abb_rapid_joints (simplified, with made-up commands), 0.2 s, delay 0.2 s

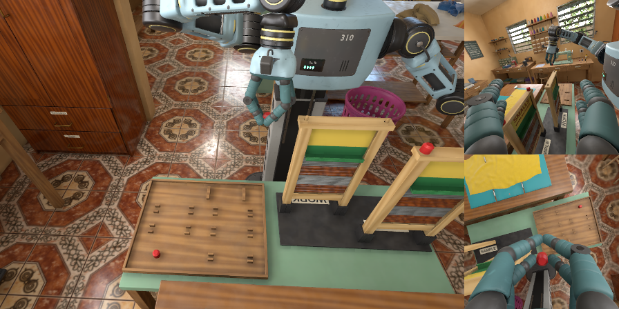R joints 128 53 -96 113 -77 96 -15, 449 -196 1207, 32 -4 -94, -25 -97 -4, 0, tips 18 -5 130, 19 8 130, -19 17 131, -19 -16 131. L joints 7 45 56 118 -45 96 -128, 315 323 1295, 35 -93 -7, -92 -33 -22, 112, tips 19 66 131, 19 -66 131, -19 -66 131, -19 66 131. Torso joints 730. Base. Camera 890 -250 1556, -69 -2 -73, -4 100 1
T_ROB_R: MoveAbsJ [128.2,52.6,-95.9,113.1,-76.9,96.2,-15.4], v10, fine, tool0;
T_ROB_R: g_MoveTo 0.0;
T_ROB_R: Set_thumb [18.3,-4.6,130.3];
T_ROB_R: Set_index [18.6,8.3,130.5];
T_ROB_R: Set_middle [-18.6,16.9,130.7];
T_ROB_R: Set_ring [-18.6,-15.7,130.8];
T_ROB_L: MoveAbsJ [7.4,45.2,55.5,117.9,-44.7,95.5,-128.2], v10, fine, tool0;
T_ROB_L: g_MoveTo 111.7;
T_ROB_L: Set_thumb [18.6,66.1,131.0];
T_ROB_L: Set_index [18.6,-66.1,131.0];
T_ROB_L: Set_middle [-18.6,-66.1,131.0];
T_ROB_L: Set_ring [-18.6,66.1,131.0];
Set_torso [729.9];
Set_base [0.0,0.0,0.0];

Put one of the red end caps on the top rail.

T_ROB_R: MoveAbsJ [129.5,29.7,-93.6,103.4,-72.2,95.2,-2.5], v500, fine, tool0;
T_ROB_R: g_MoveTo 0.3;
T_ROB_R: Set_thumb [18.3,-2.2,129.2];
T_ROB_R: Set_index [18.6,3.8,129.2];
T_ROB_R: Set_middle [-18.6,12.3,129.3];
T_ROB_R: Set_ring [-18.6,-11.1,129.4];
T_ROB_L: MoveAbsJ [7.4,45.1,55.6,117.9,-44.7,95.6,-128.2], v10, fine, tool0;
